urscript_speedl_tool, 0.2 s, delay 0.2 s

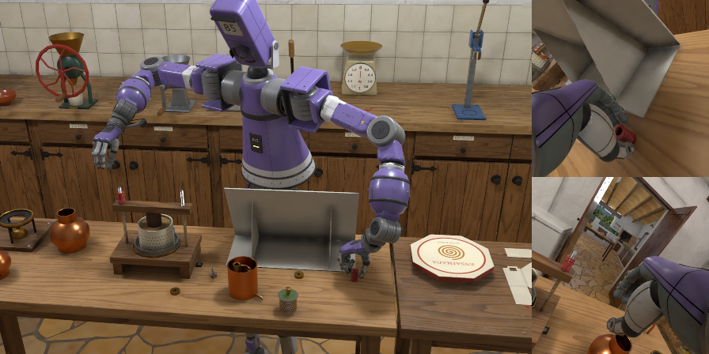R -556 858 1891, -13 89 -44, -31 -46 -84, 32, tips 15 23 125, 24 70 126, 6 70 125, -10 40 66. L 255 1107 1607, 0 100 0, 75 0 -66, 31, tips 15 -21 124, 23 -67 125, 6 -68 125, -10 -41 66. Base. Camera 1959, -1 43 90, 100 2 0

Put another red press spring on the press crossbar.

speedl(in_tool([0.000, 0.000, 0.000, 0.00, 0.00, 0.00]), a=5) # right
rq_move(169) # right
set_thumb([0.000, 0.000, 0.000]) # right
set_index([0.000, 0.000, 0.000]) # right
set_middle([0.000, 0.000, 0.000]) # right
set_ring([0.000, 0.000, 0.000]) # right
speedl(in_tool([0.000, 0.000, 0.000, 0.00, 0.00, 0.00]), a=5) # left
rq_move(208) # left
set_thumb([0.000, -0.012, 0.000]) # left
set_index([0.000, 0.019, 0.000]) # left
set_middle([0.000, 0.014, 0.000]) # left
set_ring([0.000, 0.000, 0.000]) # left
set_base([0.000, 0.000, 0.00])
